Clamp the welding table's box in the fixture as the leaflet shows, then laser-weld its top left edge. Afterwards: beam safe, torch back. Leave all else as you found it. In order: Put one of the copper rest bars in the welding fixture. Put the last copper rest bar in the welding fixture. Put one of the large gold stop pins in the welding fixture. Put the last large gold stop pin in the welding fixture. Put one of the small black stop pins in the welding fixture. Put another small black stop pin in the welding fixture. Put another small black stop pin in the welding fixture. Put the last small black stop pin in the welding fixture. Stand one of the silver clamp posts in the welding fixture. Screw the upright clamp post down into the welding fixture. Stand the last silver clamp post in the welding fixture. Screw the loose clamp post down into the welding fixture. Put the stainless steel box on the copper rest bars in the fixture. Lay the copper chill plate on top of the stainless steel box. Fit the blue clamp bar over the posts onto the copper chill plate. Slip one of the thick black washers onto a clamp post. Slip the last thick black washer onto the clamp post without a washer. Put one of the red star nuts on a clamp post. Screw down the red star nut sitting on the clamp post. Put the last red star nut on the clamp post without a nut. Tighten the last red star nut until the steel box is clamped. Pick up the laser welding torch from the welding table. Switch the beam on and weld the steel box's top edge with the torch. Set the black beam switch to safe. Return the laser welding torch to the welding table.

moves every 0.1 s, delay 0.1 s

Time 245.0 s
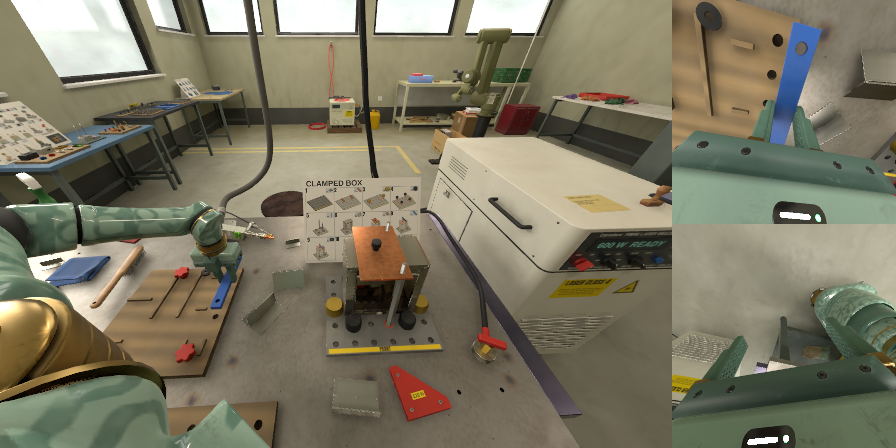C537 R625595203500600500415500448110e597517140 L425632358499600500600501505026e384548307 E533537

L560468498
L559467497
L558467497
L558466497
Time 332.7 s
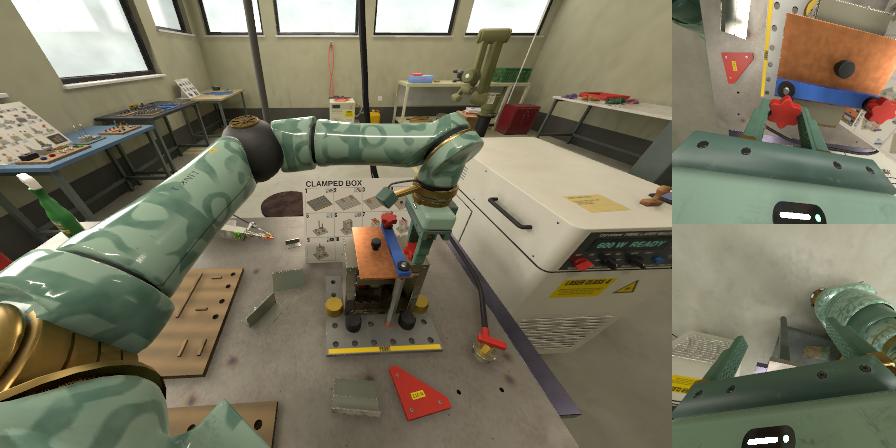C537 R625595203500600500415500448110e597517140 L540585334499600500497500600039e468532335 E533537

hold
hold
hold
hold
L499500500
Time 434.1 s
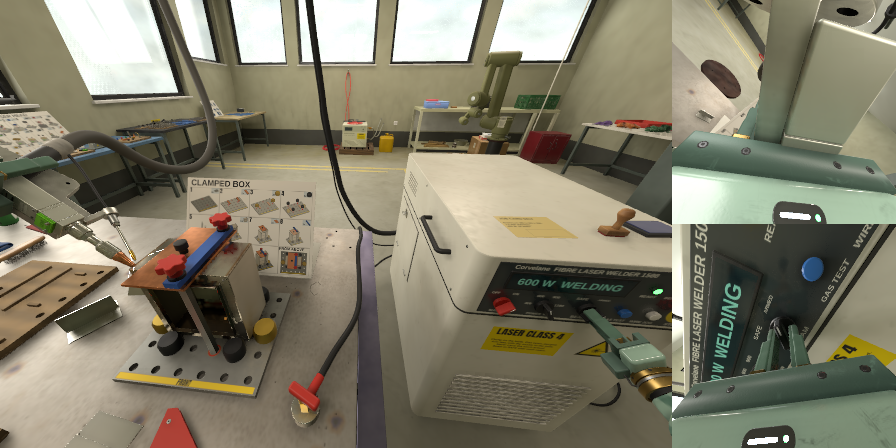C531 R647615336509500600559580494015e632563230 L362536355512502599570429493048e360551230 E509531

L501492498
L501492498
L501492498
hold
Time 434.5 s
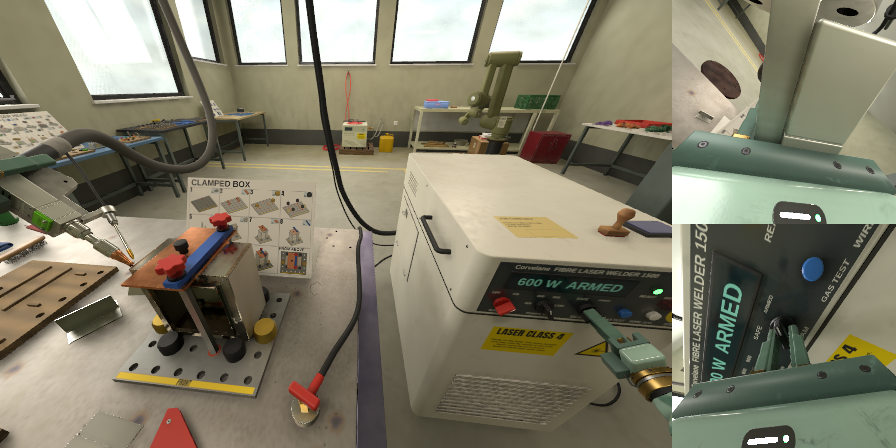C531 R647615336509500600559580494015e632563230 L362536355512502599570429493048e360551230 E509531

L501492497
hold
hold
L502494498
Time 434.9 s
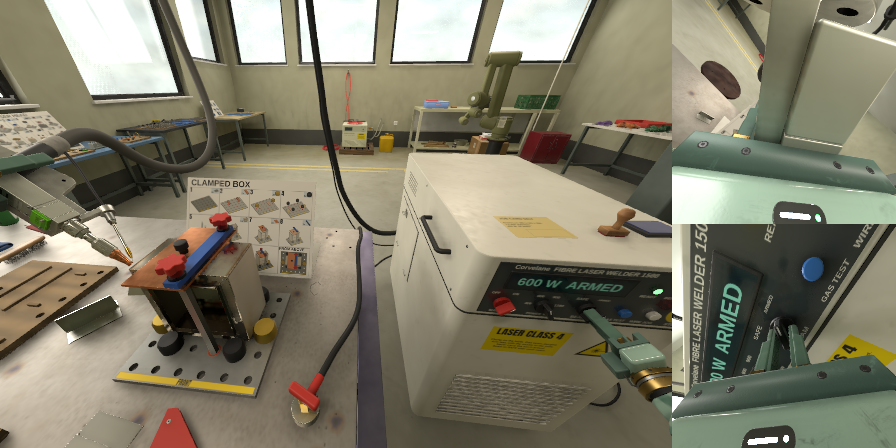C531 R647615336509500600559580494015e632563230 L361535355512502599570429493048e360552230 E509531

hold
R502500498500500494500
R502500498498500476500
R501500499496500459500
R500499499496500450500
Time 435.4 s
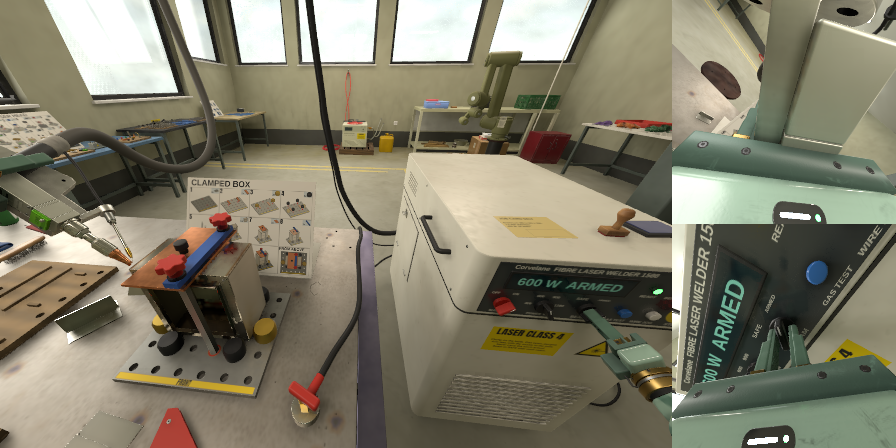C531 R647615335509500600576564493015e632564229 L361535355512502599570429493048e360552230 E509531

R501501499495500449500e500499501
R501502499495500449500
R501500499495499449500
R501499498495499449500
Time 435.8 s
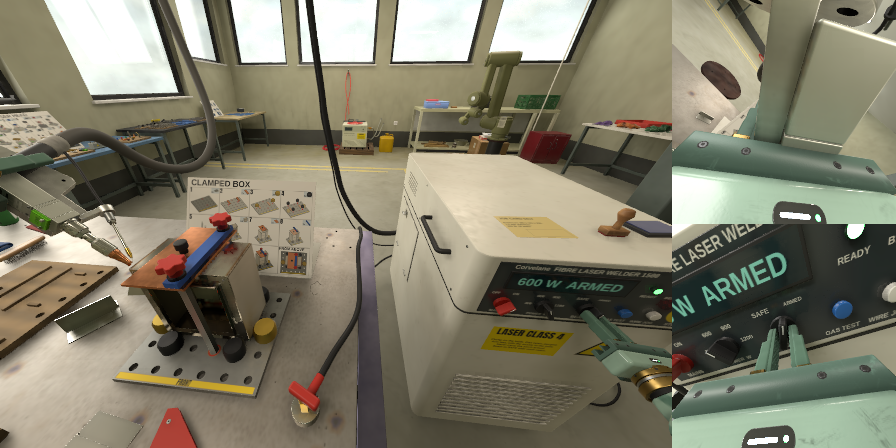C531 R647615336509500600599495491015e632564229 L361535355512502599570429493048e360552230 E509531

R501499498496500449500
R501499498496500449500e500499501
R500499498496500455500
R500499498498500474500
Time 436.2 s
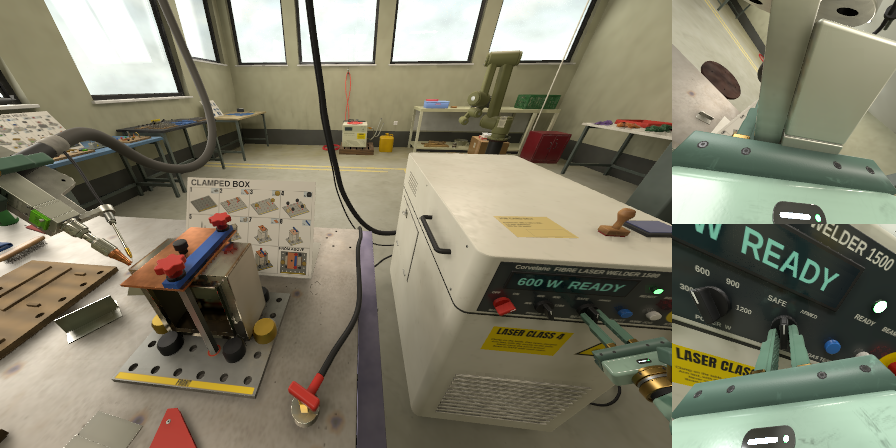C531 R647615335509500600570428494015e632564229 L361535355512502599570429493048e360552230 E509531

hold
R500500499500500499500
hold
hold
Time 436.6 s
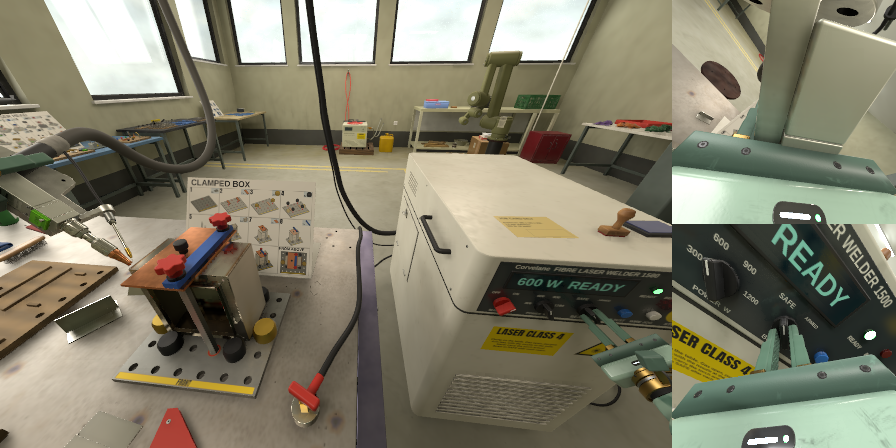C531 R647615336510500600558419494015e632564229 L361535355512502599570429493048e360552230 E509531

R500500499500499501519 L496486497
R500500496 L489478496
R499499482 L486473492
R498499466 L488473489
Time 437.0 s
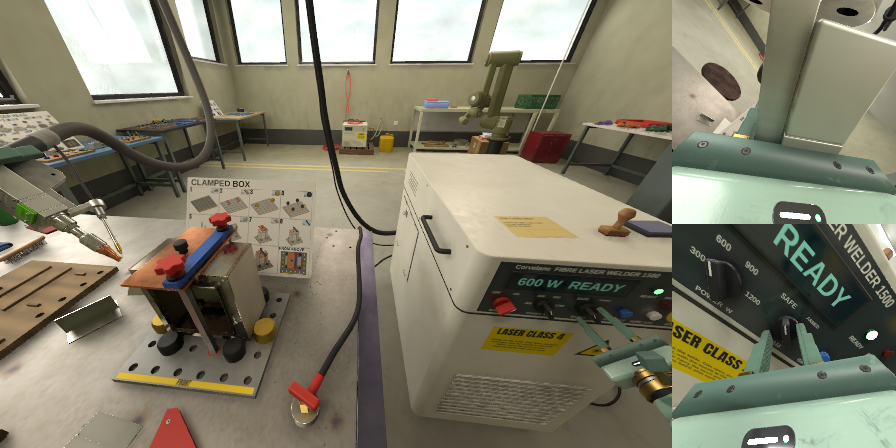C531 R646615333509500600559419495034e633563227 L357530354512503599570429493048e360551231 E509531

R493499450 L491472485
R485500445501499500500 L493473483
R465502461502494499500 L493474483
R445505484503487499500 L494476485
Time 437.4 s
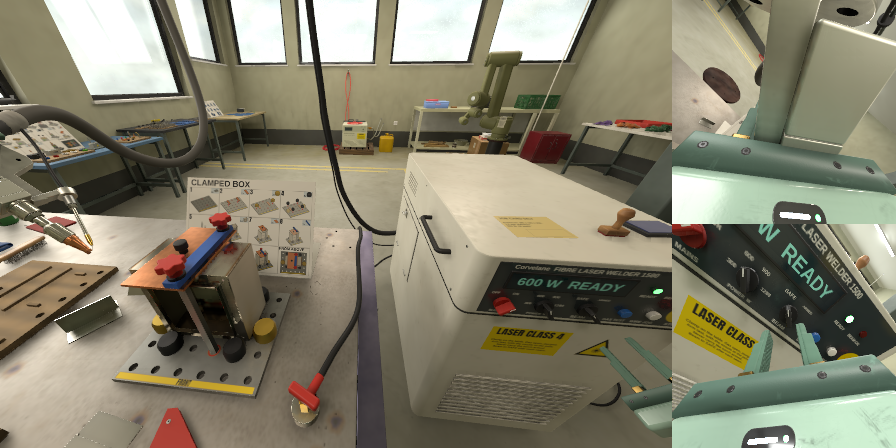C531 R638615314506500600558419496034e635558214 L353521348512502599570429493048e360551230 E509531

R434506498503484500500 L498483491
R431504502504483500500e498509514 L501490496
R430500502505483500500e498509516 L502494497501500500500
R430496501505483500500e497511517
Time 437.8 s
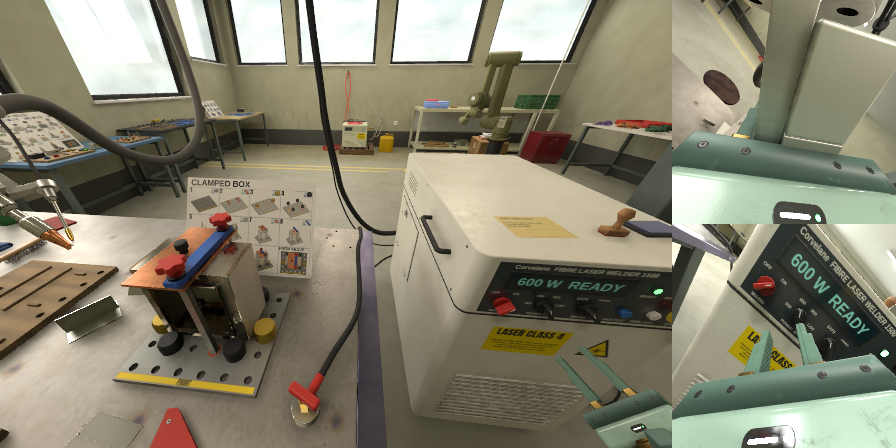C531 R610617314484495599557418505034e634562218 L351519346511502599570429493048e360551229 E509531

R429494498506483500500
R430490496508483500500
R432487495509483500500
R432483494509483500500
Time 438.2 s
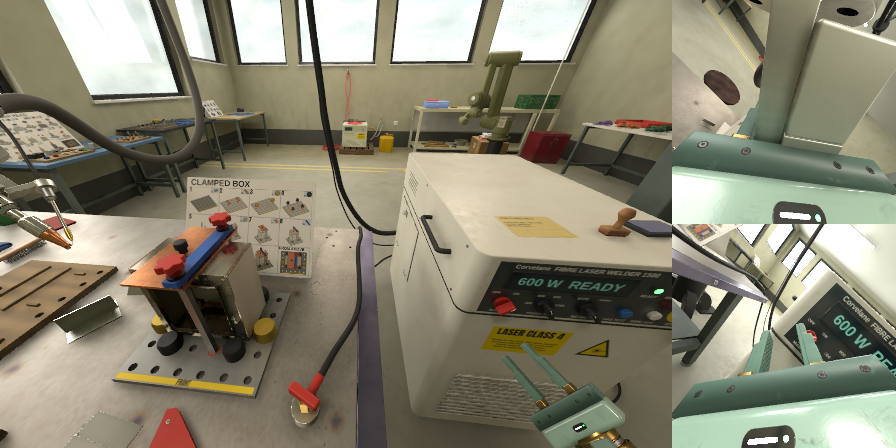C531 R580613314461486591555417511034e632567225 L351518346511502599570429493048e360551229 E509531

R432480493510482499500e493510523
R434478493511482498500e491509526
R435475493513481498500e489510527
R435473493514481497500e488509529
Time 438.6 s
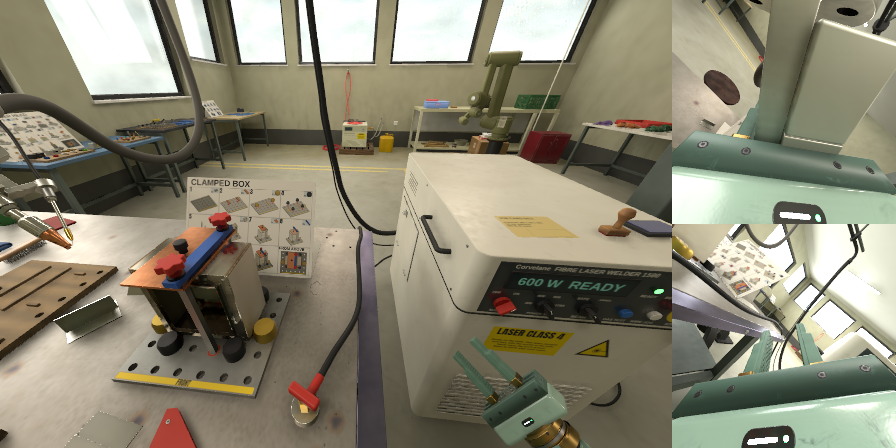C531 R552605311439474575550414511034e629572235 L351519346511502599570429493048e360551229 E509531

R436471493515481495500e486506533
R437471494517480494500e484502536
R437470495520479491500e480498541
R437471496522479488500e477491545
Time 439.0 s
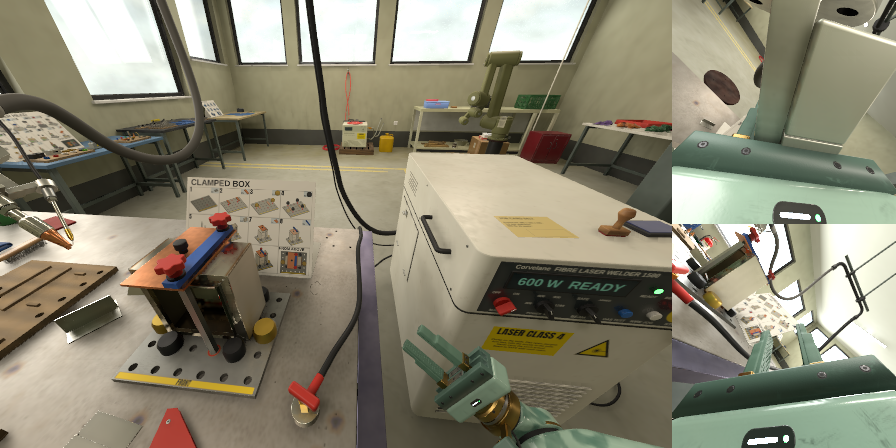C531 R525593309419466547540408502034e622573250 L351519346511502599570429493048e360551229 E509531

R438472499524480484500e474481549
R440473501527481481500e470471551
R444475504528483479500e466461549
R448477507529485478500e462452545
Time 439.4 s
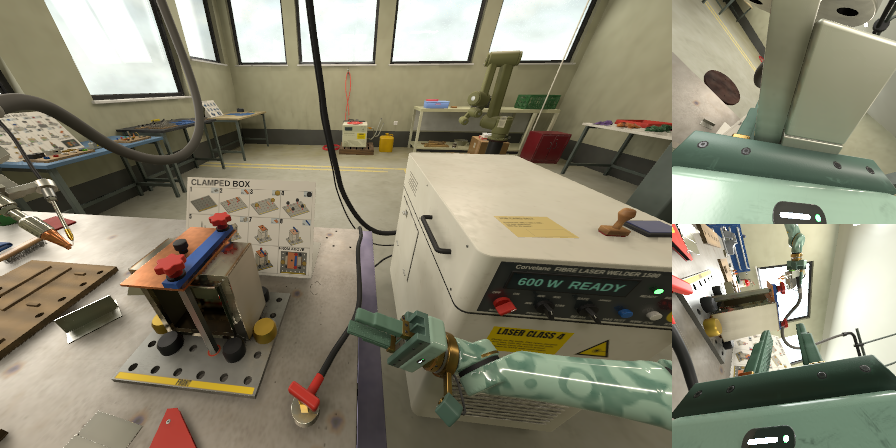C531 R499582310403478512518405474034e610563270 L351519346511502599570429493048e360551229 E509531

R452477511531487477500
R455477514531489476500
R457475516532492476500
R460475517532494477500
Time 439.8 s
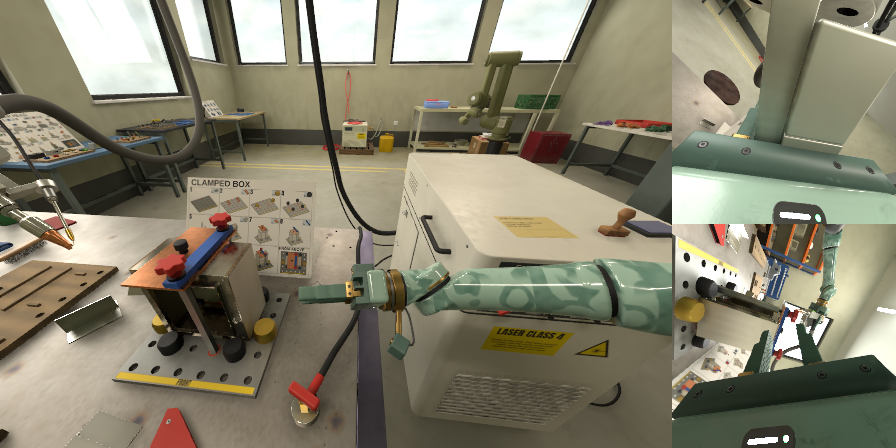C531 R479573316401512493496423436034e591539284 L351519346511502599570429493048e360551229 E509531

R465475516533495478500e449433504
R469474515533496480500e449437495
R468471516533498481500
R465466516533499481500
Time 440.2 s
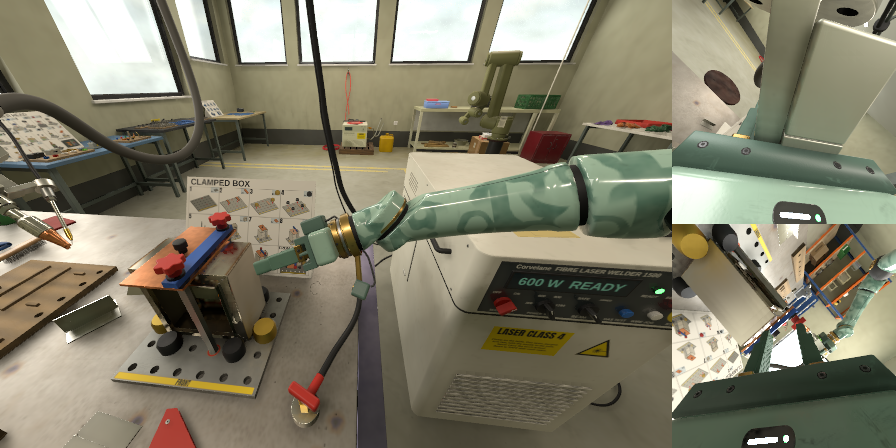C531 R464562323410543500484465408034e569513283 L351518346511502599570429493048e360551228 E509531

R467467513529499484500
R473471510522500489500
R485482506513500494500
hold
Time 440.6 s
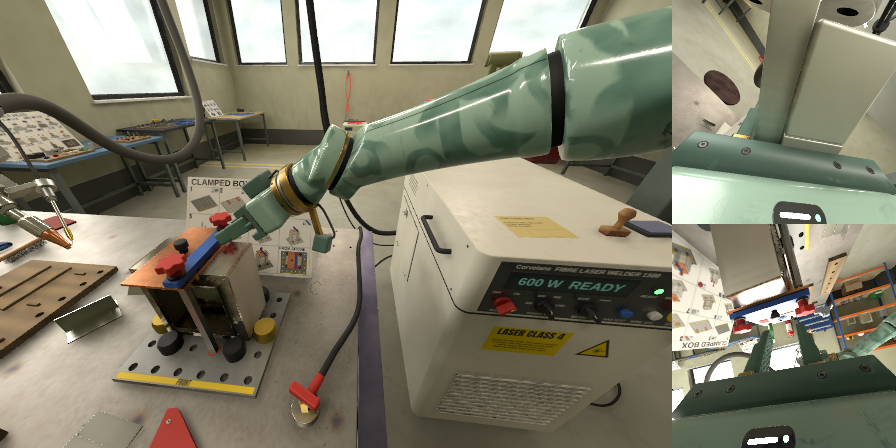C531 R452552328419556515482499402034e551499276 L351519346511502599570429493048e360551229 E509531

hold
hold
hold
R501498498
R504498498500501500500
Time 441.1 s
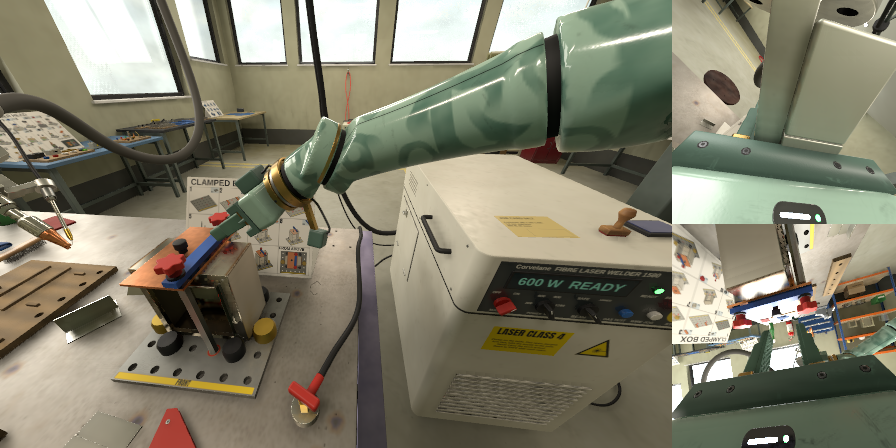C531 R452551329419556515482500402034e551499276 L351518346511502599570429493048e360551229 E509531

R517496497500504500500
R532495496500507500500
R545497495500510501500
R553503494500512501500
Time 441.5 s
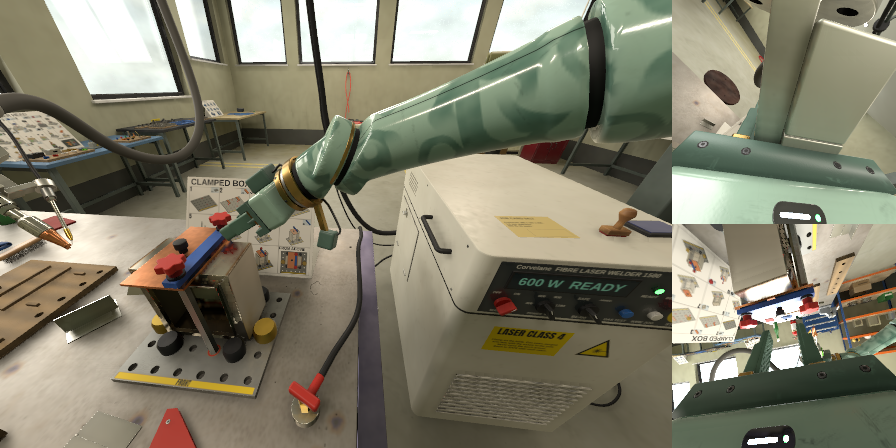C531 R460551328420556521474500403034e561495272 L351518346511502599570429493048e360551229 E509531

R557512492500512500500
R557521490500513499500
R556527489500513499500
R555531489500513500500
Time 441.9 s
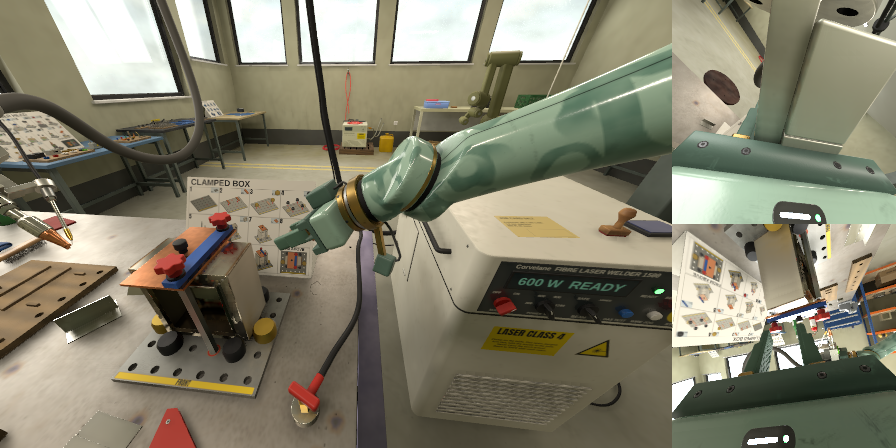C531 R483557325425556536457500410034e579493267 L351518346511502599570429493048e360551229 E509531

R554532489500512500500
R555532489500512500500
R554531489500513499500e540521491
R553531489499513499500e540523489
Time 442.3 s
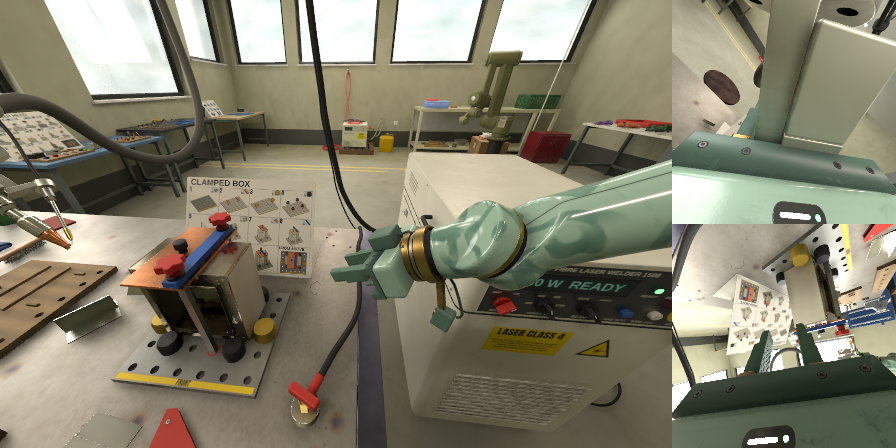C531 R506571322433555549441500419034e598501263 L351518346511502599570429493048e360551229 E509531

R548528490499511500500e535522488
R539523492500509500500e528519489
R523513494 L502494498
R509504497
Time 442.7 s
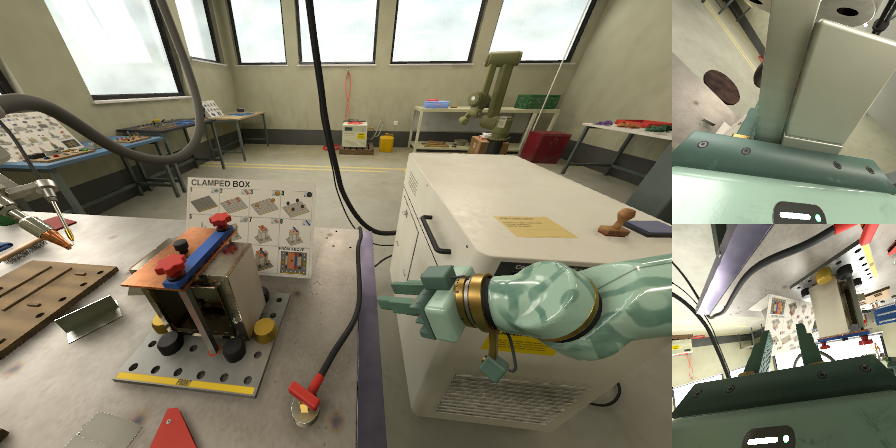C531 R523582319441556558430500429034e610510259 L351519346511502599570429493048e360551229 E509531

hold
R501500499500501500500
hold
R502499498500500500500
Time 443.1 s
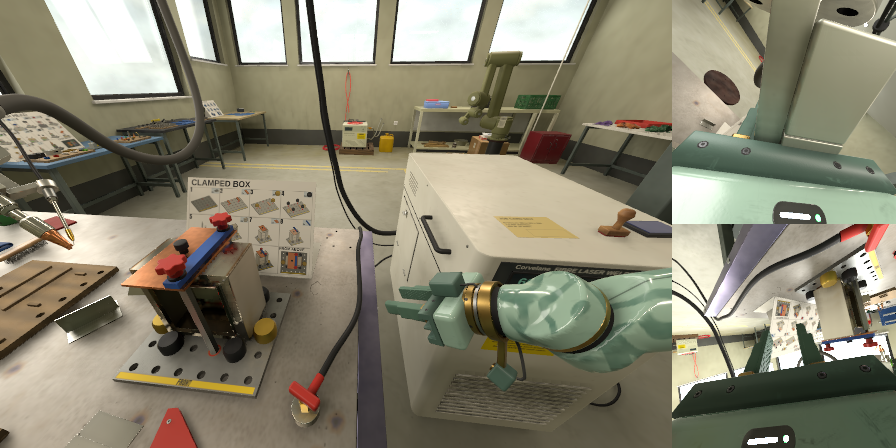C531 R524583319442556559429500430034e610510259 L351519346511502599570429493048e360551229 E509531

hold
hold
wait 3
R502498497
hold
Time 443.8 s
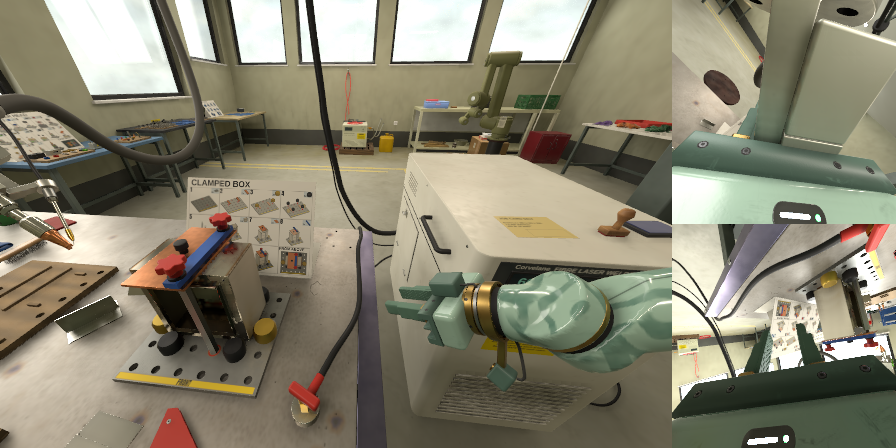C531 R525582319442556559429500429034e610509259 L351519346511502599570429493048e360551229 E509531

hold
R501499499
hold
hold
B499502499
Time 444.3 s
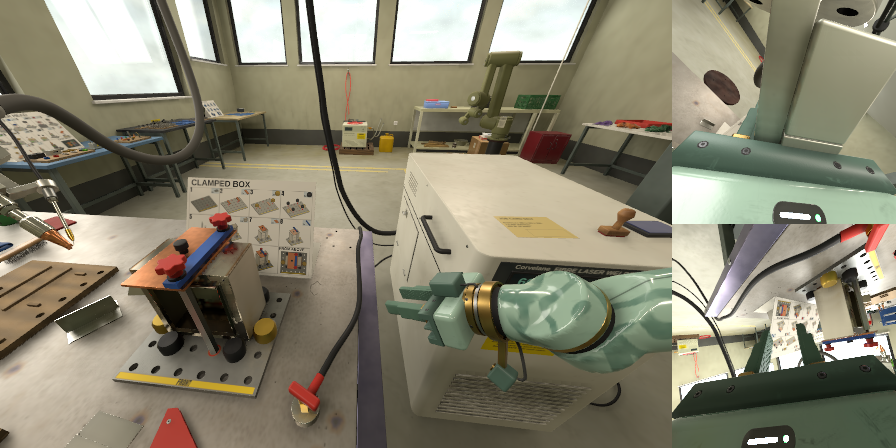C531 R525582319442556559429500429034e610509259 L351519346511502599570429493048e360551229 E509531

B498505497
B496508495
B495510494
B494513492
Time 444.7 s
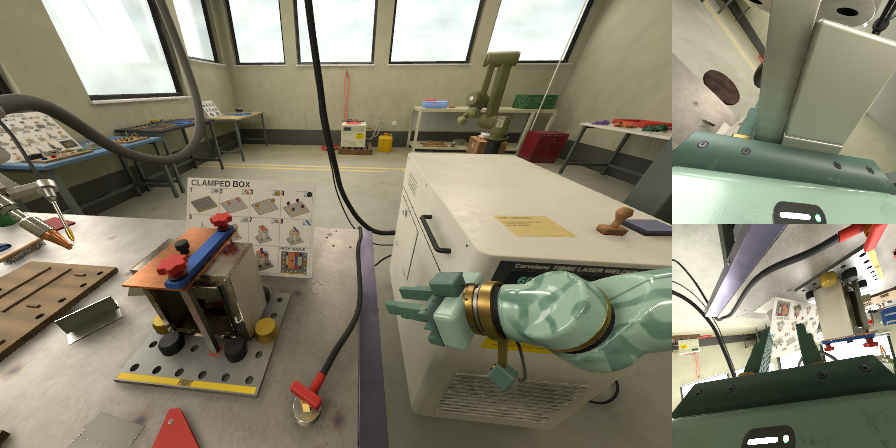C531 R525582319442556558429500429034e609509258 L351519346511502599570429493048e360551229 E509531

B492516491
B491518489
B490520488
B489523486
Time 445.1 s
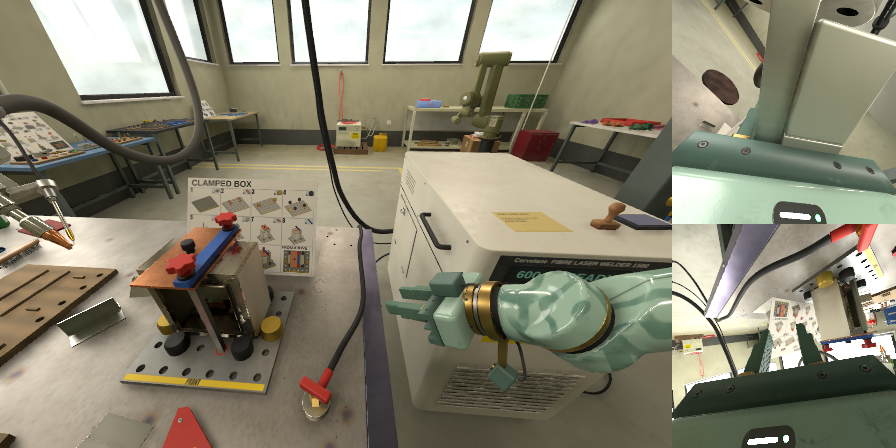C531 R525582319442556559429500429034e609509258 L351519346511502599570429493048e359551229 E509531

B488525484
B487528483
B486530482
B485532481
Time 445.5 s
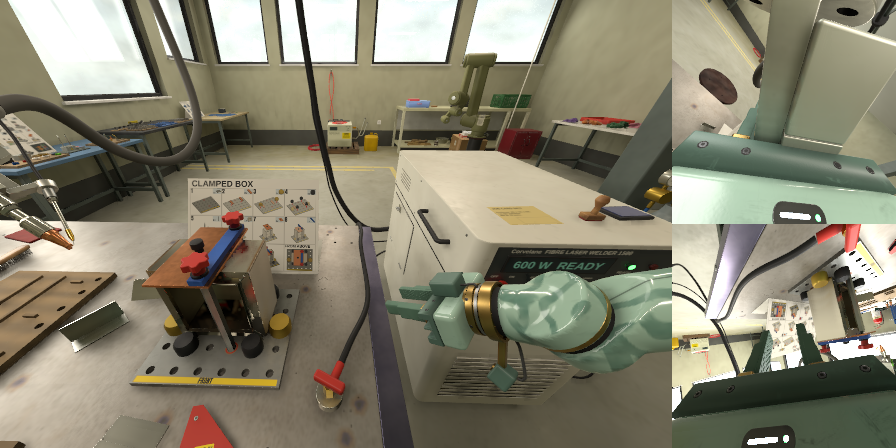C531 R524582319441556559429500429034e608509257 L351519346511502599570429493048e358551229 E509531

B484534480
B483536479
B482538477
B482539476
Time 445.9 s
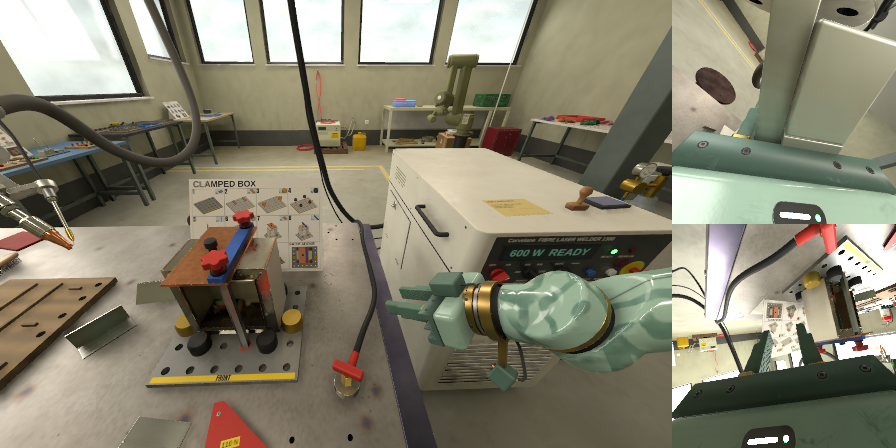C531 R525582319442556559429500429034e608509257 L351519346511502599570429493048e358551229 E509531

B481541475
B480542475
B480543474
B479544473
